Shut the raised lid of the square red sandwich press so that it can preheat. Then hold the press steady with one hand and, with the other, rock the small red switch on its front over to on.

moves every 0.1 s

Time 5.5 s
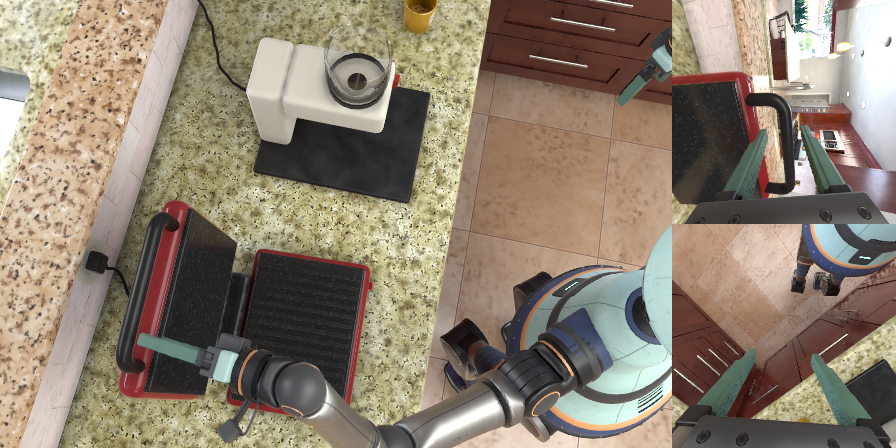C575 R641756383500600500415500448080e698723350 L431722266407523529477403502048e519767223

L498499501499502503500
hold
hold
hold
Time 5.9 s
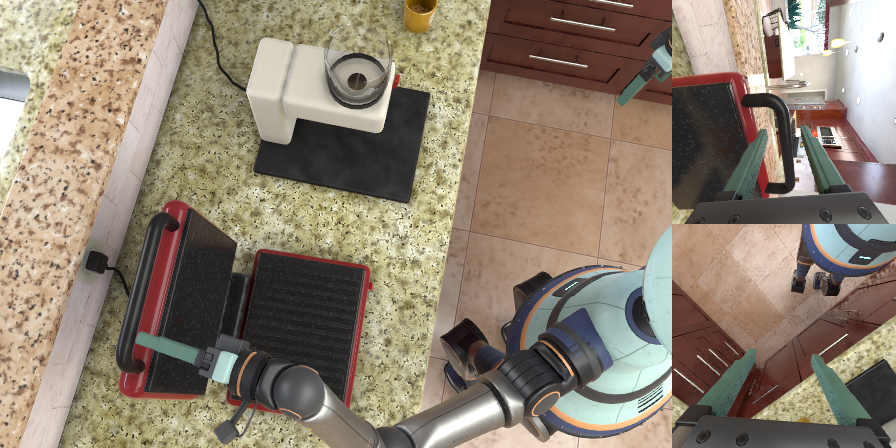C575 R641756383500600500415500448080e698723350 L431722266407521530480402504048e519768223

L496501502
L490503503
L481505506
L473505508
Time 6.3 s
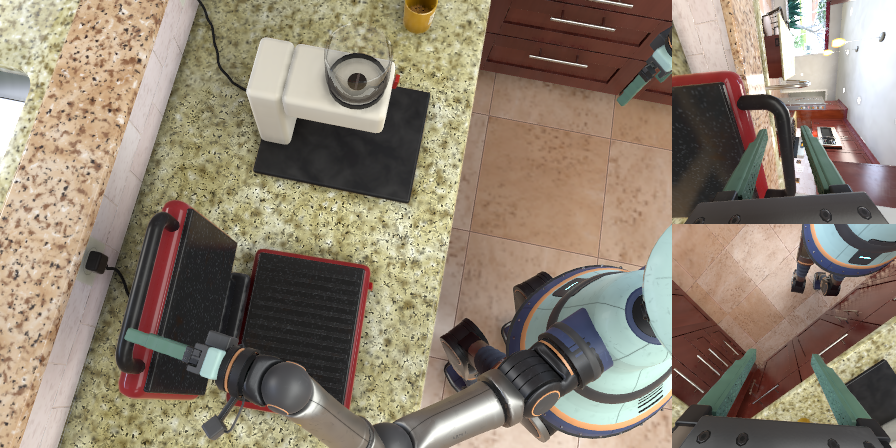C575 R641756383500600500415500448080e698723350 L426723267407521530479402504048e519766225

L469506509
L471506509
L479505507
L487503504501500501475
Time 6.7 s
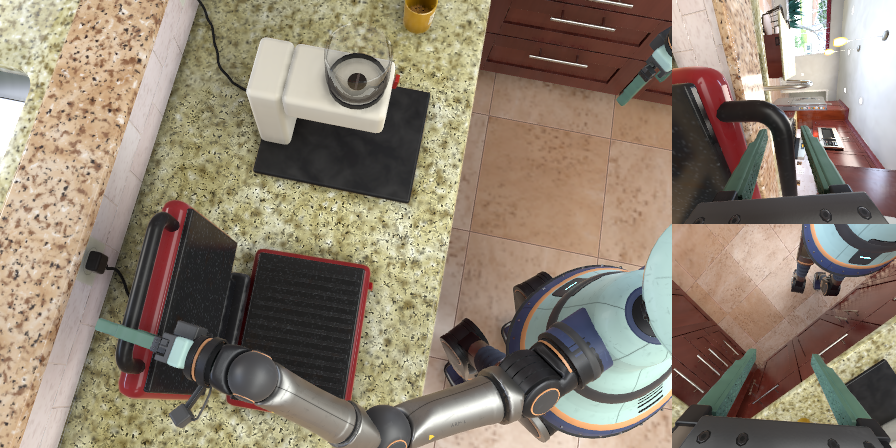C575 R641756383500600500415500448080e698723350 L414725271407521530479402504048e518762232

R496502497499501500500
R491505493498502500491e497502505
R483511487496504501500e495506511 L505499500500501500500
R475516482494507501481e491509516 L512498499500502499500
